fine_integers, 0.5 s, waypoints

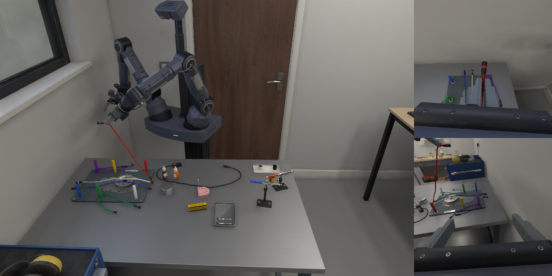R 237 -384 244, 90 30 -33, 32 -95 1, 110. L 568 -64 367, 24 -73 -65, -95 -31 0, 5. Base. Camera 1440 993 972, -76 -43 -49, -48 88 -3
23718,-38429,24382,-23950,-3997,-16985,11000,56806,-6360,36667,20019,-14549,9322,483,0,0,0

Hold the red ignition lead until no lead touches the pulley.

23743,-38440,24371,-23953,-4003,-16997,11000,56022,-10761,48710,19922,-14503,9386,5,5,-11,-1
